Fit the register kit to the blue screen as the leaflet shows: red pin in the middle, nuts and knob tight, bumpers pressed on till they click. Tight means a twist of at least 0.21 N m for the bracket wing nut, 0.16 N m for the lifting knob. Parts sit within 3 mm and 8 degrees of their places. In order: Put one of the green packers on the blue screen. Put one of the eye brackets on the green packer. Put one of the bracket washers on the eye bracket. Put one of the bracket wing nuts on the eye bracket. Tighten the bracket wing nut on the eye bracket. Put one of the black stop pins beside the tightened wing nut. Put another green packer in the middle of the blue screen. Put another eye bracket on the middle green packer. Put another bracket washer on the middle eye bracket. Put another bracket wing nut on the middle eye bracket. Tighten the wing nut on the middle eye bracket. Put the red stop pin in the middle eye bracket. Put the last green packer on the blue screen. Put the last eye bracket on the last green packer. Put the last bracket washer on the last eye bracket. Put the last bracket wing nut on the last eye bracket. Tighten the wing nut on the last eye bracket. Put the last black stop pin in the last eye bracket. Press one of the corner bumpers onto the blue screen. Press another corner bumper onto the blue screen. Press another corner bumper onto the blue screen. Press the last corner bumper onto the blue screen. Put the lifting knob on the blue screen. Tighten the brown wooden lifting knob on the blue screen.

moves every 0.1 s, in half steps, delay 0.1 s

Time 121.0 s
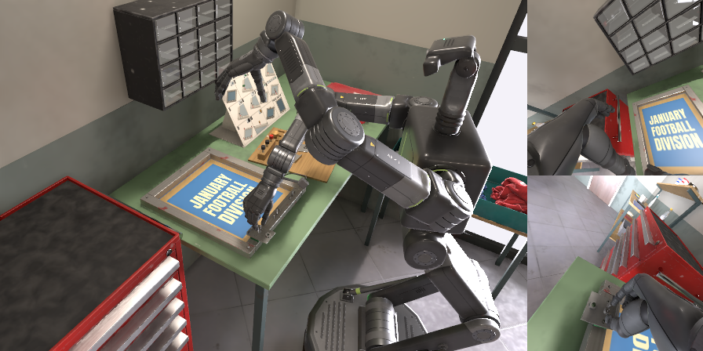C538 R510728474500600501440501420007t515531624i515563625m507544574r490541566l478539559e560664561 L493627496500600500598500482096t515512623i521394624m504394625r487393622l472396602e545612425

R502498498500416500500
R505498497500410500500i500499500
R505498497500406500500
R504500499498406500500
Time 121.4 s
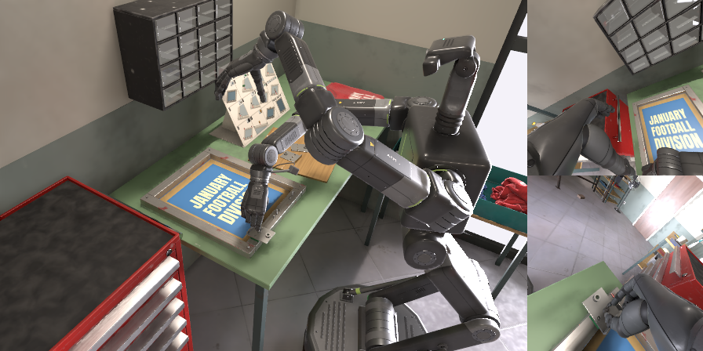C538 R509728474500600501490501400008t515531624i515563625m507544574r490541566l478539559e559670556 L493627496500600500598500482096t515512623i521394624m504394625r487393622l472396602e545612425

R502506500498418500500
R502514500500438500500
R502520500
R502522500502504502500e500504500
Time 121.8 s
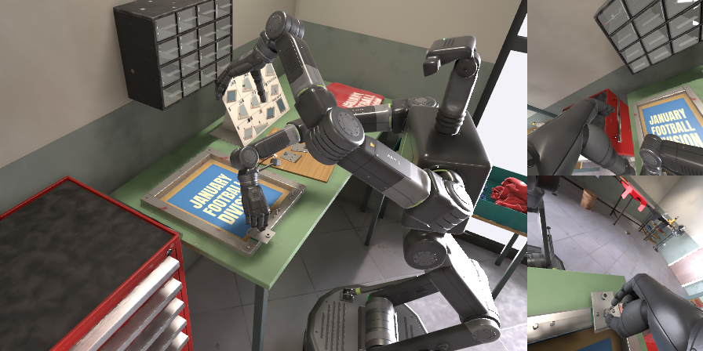C538 R510729473501600499543499410007t515531624i515562625m507544574r490541566l478539559e556673540 L493627496500600500598500482096t515512623i521394624m504394625r487393622l472396602e545612425

R502514502502544502500e508504554
R501504504502572500500e514500584
R501498504500588500500
R502498502500592502500t502501500
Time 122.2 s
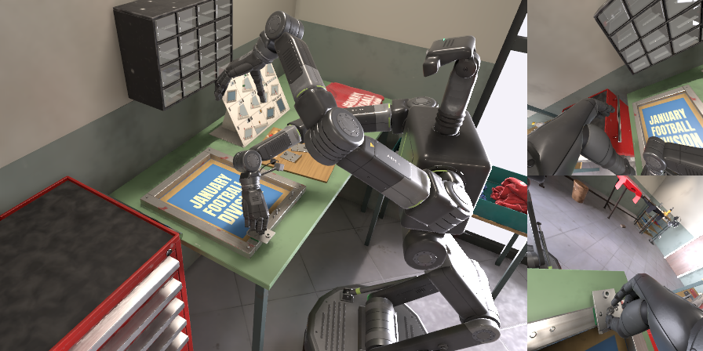C538 R510732473500600501525501403008t514530624i515563625m507544574r490541566l478539559e557674546 L493627496500600500598500482096t515512623i521394624m504394625r487393622l472396602e545613425

R502496500498588502500i500499500
R502496500498584502500e506456544
R502496500498578500500e505468527
R502496498500576500500i500498500e507504516
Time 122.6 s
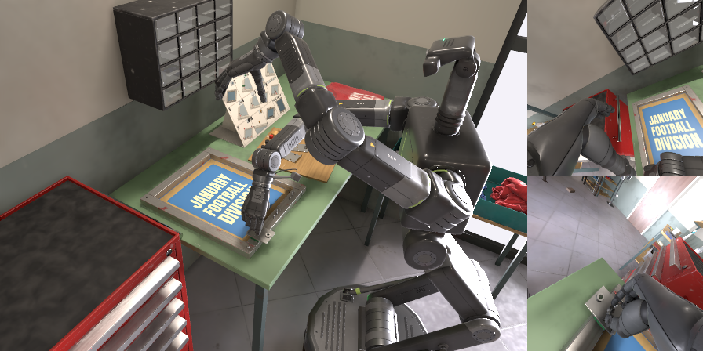C538 R510732474500600500468500405008t515531624i515564626m507544574r490541566l478539559e560670559 L493627496500600500598500482096t515512623i521394624m504394625r487393622l472396602e545613425

R502498498500578500500t501501500e513550507
R502498500500586502500e511560494
R500498500500590502500i500498499
R500498500500592502500
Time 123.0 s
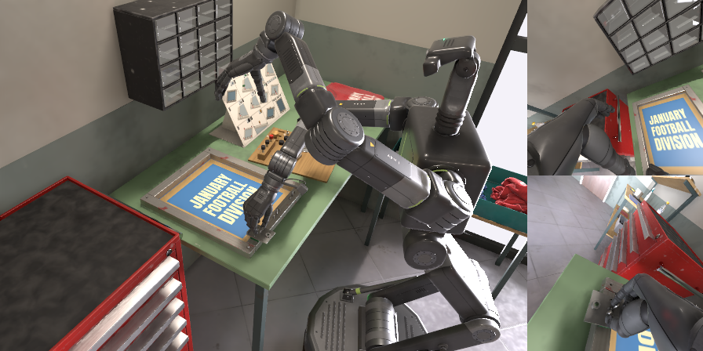C538 R510732474501600500425501433008t515531624i515563626m507544574r490541566l478539559e562674560 L493627496500600500598500482096t515512623i521394624m504394625r487393622l472396602e545613425

R500498500500594500500
R500496500500594500500t500501500e486520436
R500496500502584500500
R502496500502552500500
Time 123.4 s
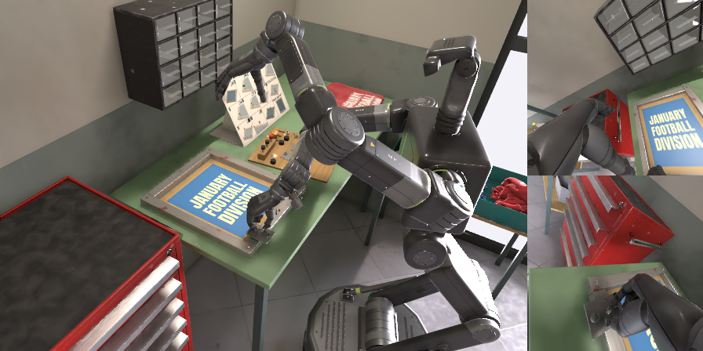C538 R510732474500600499401500488007t516531624i515562625m507544574r490541566l478539559e561680552 L493627496500600500598500482096t515512623i521394624m504394625r487393622l472396602e545612425

hold
R502498500500504500500
hold
Ri499500500
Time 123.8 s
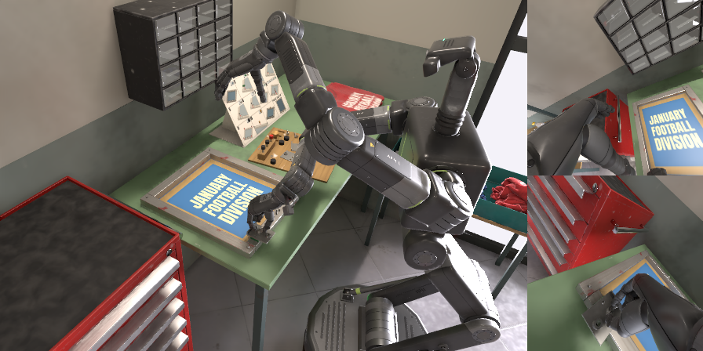C538 R509732473500600500401500511007t515531625i515562625m507544574r490541566l478539559e560681546 L493627496500600500598500482096t515512623i521394624m504394625r487393622l472396602e545613425

hold
L504500503502500498500
L507502507507500495500
Rt501502500 L509502514514502492500e498504491
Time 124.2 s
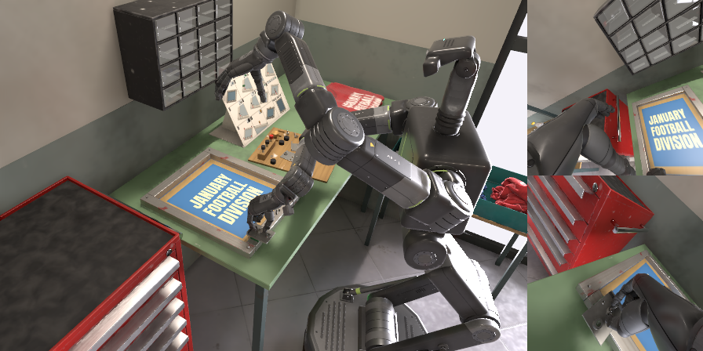C538 R509732473500600500401500511007t515531625i515562625m507544574r490541566l478539559e560681546 L493628496501600501598499482096t515512623i521394624m504394625r487393622l472396602e545613425

L513504519520502490500e499500485
L518504522525502488500e498502481
Rt501502499 L523504527530500483500e494512480
L526502532535500478500e494514476
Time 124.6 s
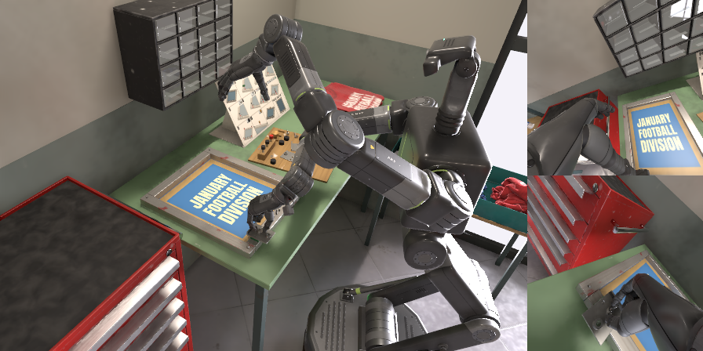C538 R509732473500600500401500511007t515531625i515562625m507544574r490541566l478539559e560681546 L496629500508599514598495480096t515512623i521394624m504394625r487393622l472396602e545613423

L530498534542498473500e493512474
L536492535545498470500e496510471
L542486535550496463500e492518466
Ri499500500 L546478535553494457500e493520464
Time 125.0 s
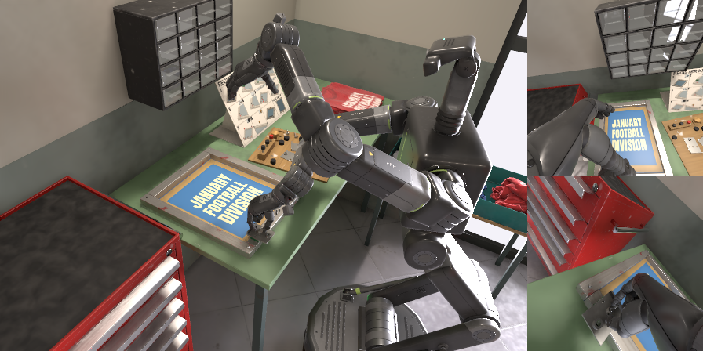C538 R509732473500600500401500511007t515531624i515562625m507544574r490541566l478539559e560681546 L502628508524588541596483479096t515512623i521394624m504394625r487393622l472396602e544615418

L547466532557492450500e493522460
L550454528560492444500e496518458
Ri499500500 L547444519561490437500e497522455
L544434513563486427500e497524453
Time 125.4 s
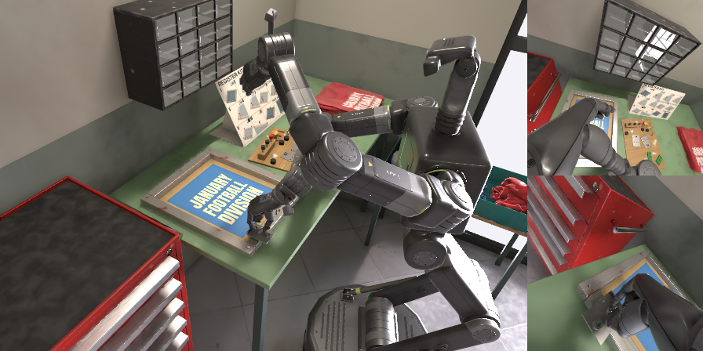C538 R509732473500600500401500511007t515531624i515562626m507544574r490541566l478539559e560681546 L512620515546555570588461473096t515512623i521394624m504394625r487393622l472396602e543618411

L536422501563484418500e497528453
Rt501501500 L529414489560484412500e502526449
L519412477559486404500e504526448
L508414467557488397500e506524448
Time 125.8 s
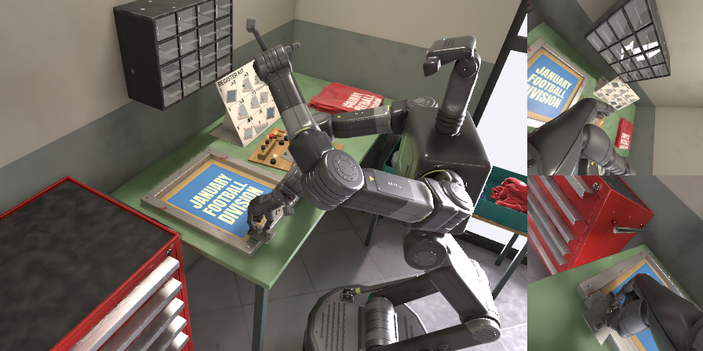C538 R509732473500600500401500511007t515531624i515563626m507544574r490541566l478539559e560681546 L518603515551494586562433459096t515512623i521394624m504394625r487393622l472396602e543623402

L498420457552490390500e508524449
Ri499500499 L489430451547492385500e510526449
L484446448544496378500e511524451
L482462448541500373500e516520450
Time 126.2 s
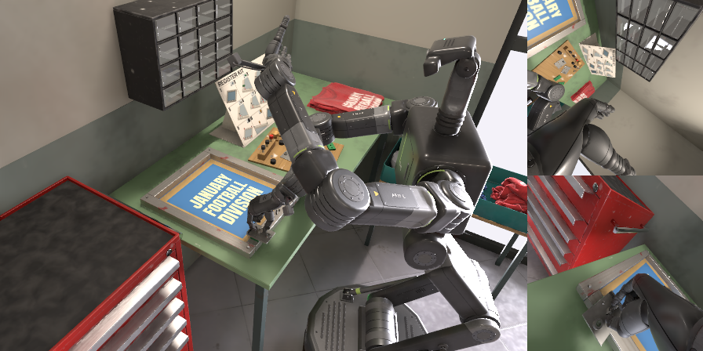C538 R509732473500600500401500511007t515531624i515562625m507544574r490541566l478539559e560681546 L516587507517438576509424436096t515512623i521394624m504394625r487393622l472396602e544627391

L480480447535504370500
L475496450535506364500
L468514453533504360500
L454530452536500356500
